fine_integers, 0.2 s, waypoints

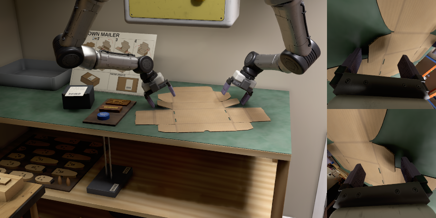R 481 -110 886, -17 46 -87, 29 -82 -49, 90. L 375 181 884, 16 -45 -88, 30 -82 48, 92. Base. Camera -1067 -268 1468, 88 27 -39, 29 -96 -1
48142,-10995,88559,-25982,-4533,1292,8984,37451,18139,88447,26038,4574,1083,9172,0,0,0

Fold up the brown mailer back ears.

47568,-9206,89469,-24524,-4244,1484,3635,38183,16662,89392,24570,4267,1476,3815,-2,15,-10
